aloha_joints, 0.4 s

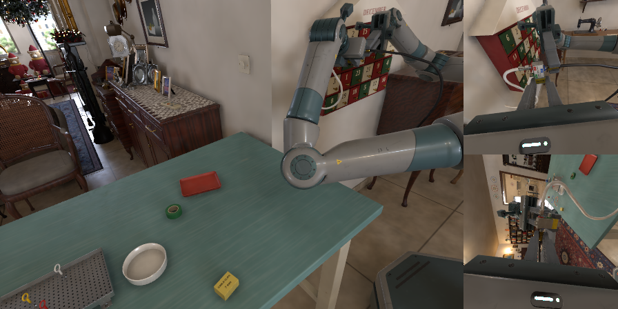R joints 83 12 -51 97 -57 59 -118, 482 202 424, -39 89 -22, 5 -22 -97, 11. L joints 63 58 -13 122 -67 79 0, 508 232 387, 34 -83 -44, -92 -39 4, 24. Torso joints 598. Camera -71 964 580, 78 -35 -51, -46 -88 -9
[1.100, 1.011, -0.224, 2.134, -1.164, 1.372, -0.008, 0.19, 1.449, 0.201, -0.892, 1.685, -0.988, 1.025, -2.057, 0.09, 0.598]

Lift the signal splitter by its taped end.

[0.914, 1.010, -0.100, 2.184, -1.170, 1.214, -0.065, 0.01, 1.188, 0.168, -0.789, 1.778, -0.966, 0.820, -2.188, 0.00, 0.599]
